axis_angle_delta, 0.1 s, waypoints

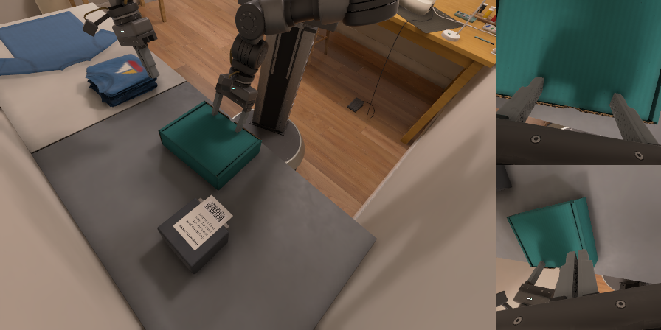R 577 -232 201, 14 40 -91, -30 -86 -42, 3. L 531 -35 76, 35 -12 -93, -33 -94 0, 88. Base. Camera 1035 168 625, -56 -13 -82, -36 93 10

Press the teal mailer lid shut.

right position: 0.0 0.0 0.0; rotation: -0.12 -0.67 0.73 0.6; gripper: 0.0
left position: 0.0 0.1 1.1; rotation: -0.62 0.78 0.06 0.2
base: 0.0 0.0 0.0
